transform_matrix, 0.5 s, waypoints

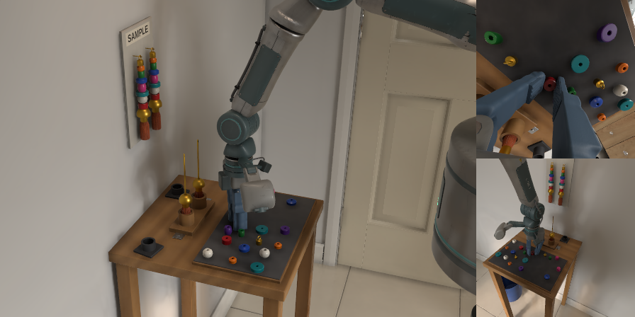R 583 148 822, -6 5 -100, -74 67 8, 20. Base. Camera -44 1178 1609, 47 -76 -45, -85 -53 1
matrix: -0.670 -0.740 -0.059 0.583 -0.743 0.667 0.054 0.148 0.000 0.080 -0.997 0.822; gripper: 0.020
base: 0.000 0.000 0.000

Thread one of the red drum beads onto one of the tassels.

matrix: -0.670 -0.740 -0.059 0.583 -0.743 0.667 0.055 0.148 -0.001 0.080 -0.997 0.840; gripper: 0.015
